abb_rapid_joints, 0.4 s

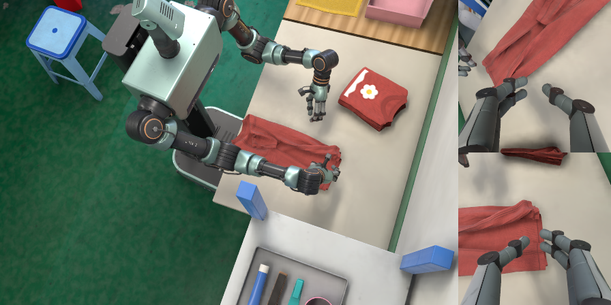R joints 35 -12 72 20 -97 13, 606 -25 89, 9 51 -86, 100 -6 7, 16, tips 0 -17 145, 12 16 146, -12 16 147. L joints 11 8 107 45 -108 -28, 470 145 91, 6 -56 -83, -70 57 -44, 23, tips 0 21 146, 12 -19 146, -12 -20 146. Torso joints 700. Base. Camera 709 -450 1695, -27 19 -94, 88 46 -16
T_ROB_R: MoveAbsJ [34.7,-12.1,71.8,19.8,-97.4,13.0], vmax, fine, tool0;
T_ROB_R: g_MoveTo 15.5;
T_ROB_R: Set_thumb [0.0,-16.6,145.3];
T_ROB_R: Set_index [11.5,16.2,146.4];
T_ROB_R: Set_middle [-11.5,15.9,146.5];
T_ROB_L: MoveAbsJ [11.1,8.4,107.2,45.1,-107.9,-27.5], vmax, fine, tool0;
T_ROB_L: g_MoveTo 23.1;
T_ROB_L: Set_thumb [0.0,20.8,145.7];
T_ROB_L: Set_index [11.5,-19.2,146.5];
T_ROB_L: Set_middle [-11.5,-19.6,146.5];
Set_torso [699.7];
Set_base [0.0,0.0,0.0];

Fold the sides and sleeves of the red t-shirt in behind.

T_ROB_R: MoveAbsJ [33.6,-11.5,72.6,21.4,-97.9,24.3], vmax, fine, tool0;
T_ROB_R: g_MoveTo 15.7;
T_ROB_R: Set_thumb [0.0,-17.1,145.4];
T_ROB_R: Set_index [11.5,15.6,146.0];
T_ROB_R: Set_middle [-11.5,15.2,146.2];
T_ROB_L: MoveAbsJ [14.3,7.2,102.1,43.3,-106.9,-12.6], vmax, fine, tool0;
T_ROB_L: g_MoveTo 24.0;
T_ROB_L: Set_thumb [0.0,20.4,145.6];
T_ROB_L: Set_index [11.5,-19.3,146.4];
T_ROB_L: Set_middle [-11.5,-19.2,146.4];
Set_base [0.0,-0.2,0.0];
